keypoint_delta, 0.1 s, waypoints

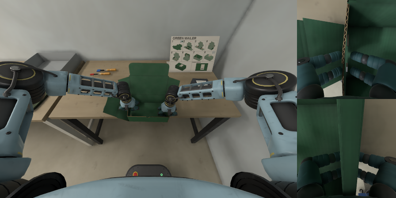R 117 596 335, -3 100 3, 100 3 -3, 5, tips 19 -6 107, 19 15 107, -19 15 107, -19 -6 107. L -122 565 365, 0 98 18, 100 0 0, 13, tips 19 14 109, 19 -15 109, -19 -15 109, -19 15 109. Base. Head 0 52. Camera 602, 0 79 62, 100 0 0

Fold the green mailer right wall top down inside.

R499517499508501501498500501t500502500i500496499m500496498r500504497 L500501502496499500505499500t500497500i500503500m500503500r500497500 B500500499 E499498
